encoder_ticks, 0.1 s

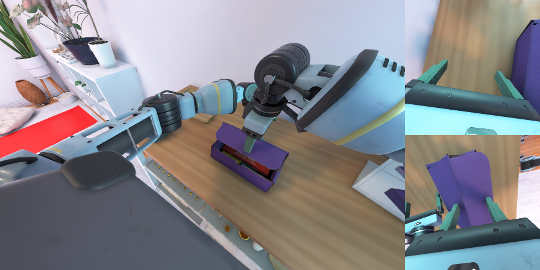R joints 123 0 -80 80 -93 99 -6, 500 72 173, 9 0 -100, -99 8 -9, 61. L joints 107 16 -77 52 97 -58 -73, 718 54 62, 26 -56 -79, -93 7 -36, 110. Torso joints 369. Base. Head 34 46. Camera 194 45 472, 57 39 -72, 56 -83 0
3450,2046,1133,2957,988,3177,1985,61,3267,2234,1172,2635,3151,1392,1212,110,369,0,0,2048,2439,2570

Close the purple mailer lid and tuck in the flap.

3437,2041,1122,2940,975,3161,1966,68,3263,2256,1171,2685,3143,1399,1244,110,369,0,0,2048,2438,2570
